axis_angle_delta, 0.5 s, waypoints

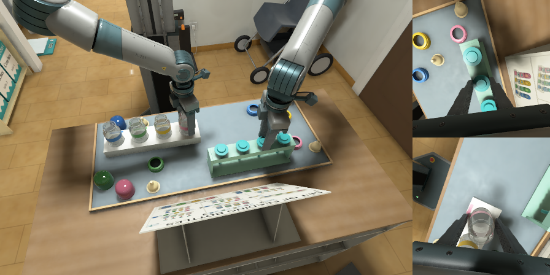R 504 115 76, 0 0 -100, 93 36 0, 72. L 643 363 126, 0 0 -100, 100 -5 0, 44. Base. Camera 1077 115 764, -59 8 -80, 12 99 1

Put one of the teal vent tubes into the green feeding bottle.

right position: 0.2 -0.5 7.1
left position: 0.0 0.0 7.2; gripper: 4.2
base: 0.0 0.0 0.0
